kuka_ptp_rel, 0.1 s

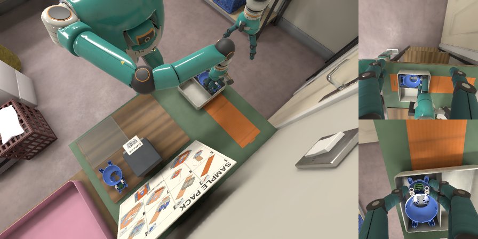R joints 105 10 -72 69 -102 89 -7, 475 142 44, 4 0 -100, -5 -100 0, 41, tips 0 -29 146, 12 30 147, -12 29 147. L joints 95 85 -59 116 -79 94 54, 445 281 176, 0 0 -100, 100 0 0, 126, tips 0 75 145, 12 -74 147, -12 -74 147. Torso joints 414. Base. Camera 690 -235 759, -26 18 -95, 65 76 -4

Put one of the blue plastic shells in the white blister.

R: GRIP(44.4)
R: SET_index({index_x 0.0, index_y -1.9, index_z 0.0})
